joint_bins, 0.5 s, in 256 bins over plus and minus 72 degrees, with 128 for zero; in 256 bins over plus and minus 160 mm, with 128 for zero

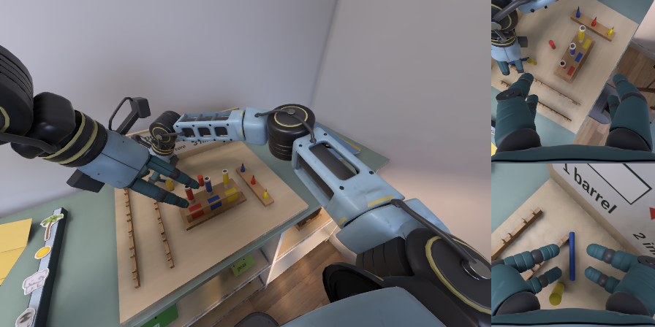R joints 98 15 -103 66 -81 53 -86, 637 9 57, 35 36 -87, 72 -69 0, 31, tips 19 -24 109, 19 24 109, -19 24 109, -19 -24 109. L joints 94 26 -60 114 -87 94 -61, 394 -19 233, 23 -40 -89, -87 -50 0, 112, tips 18 65 131, 19 -65 131, -19 -65 131, -19 65 131. Torso joints 582. Base. Camera 126 -43 470, 64 -38 -67, -51 -86 0

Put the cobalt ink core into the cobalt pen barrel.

124 127 126 128 125 124 129 29 128 133 128 128 124 128 128 124 128 128 132 128 128 128 128 128 128 128 128 255 128 128 128 128 128 128 128 128 128 128 128 128 128 128 128 128
